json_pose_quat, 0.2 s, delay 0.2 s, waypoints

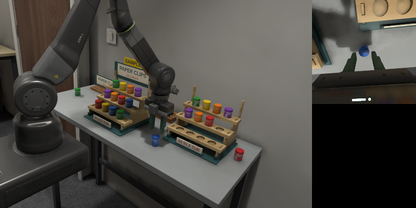R 428 -212 897, 0 0 -100, 2 -100 0, 40. Base. Camera -256 -732 1358, 73 57 -38, 64 -76 9
{"arm": {"position": [0.428, -0.212, 0.897], "rotation": [0.001, -1.000, -0.008, -0.002], "gripper": 0.040}, "base": [0.000, 0.000, 0.000]}

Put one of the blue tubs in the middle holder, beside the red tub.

{"arm": {"position": [0.427, -0.211, 0.896], "rotation": [0.001, -1.000, -0.010, -0.001]}}
